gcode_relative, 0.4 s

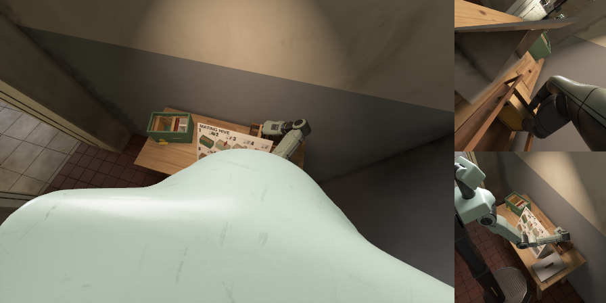R 633 -111 129, 39 -1 -92, 4 100 0, 5, tips 19 38 149, 21 72 150, 8 53 80, -13 50 71. Base. Camera 88 14 966, 39 10 -91, 25 -97 0

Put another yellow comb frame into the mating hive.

G91 G1 X-0.6 Y1.3 Z71.9 A0.0 B0.0 C0.0 S0.0
M100 (thumb) -0.1 -1.3 0.2
M100 (index) -0.1 1.0 1.1
M100 (middle) 0.1 1.1 -1.3
M100 (ring) 0.0 1.1 -1.7
